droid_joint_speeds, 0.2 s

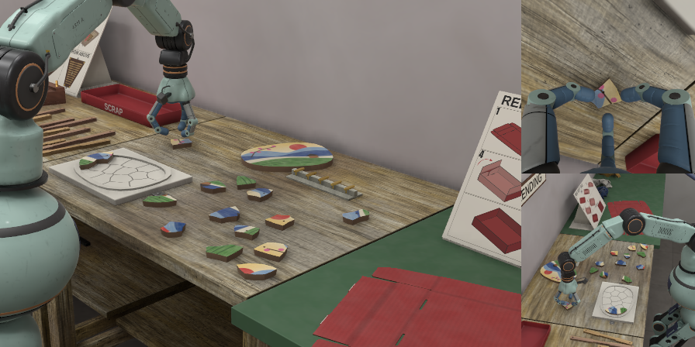R joints -30 57 61 -5 55 -62, 545 329 33, 0 0 -100, -8 100 0, 41, tips 0 -29 133, 25 14 132, -25 14 132. Torso joints 277. Base. Camera -548 -1307 660, 60 72 -35, 77 -64 1

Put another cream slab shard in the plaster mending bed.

[0.02, 0.09, -0.11, 0.01, 0.01, -0.14, 0.71, 0.000, 0.000, 0.000, 0.000, 0.000, 0.000, 0.000, 0.000, 0.000, 0.000, 0.000, 0.000, 0.00]
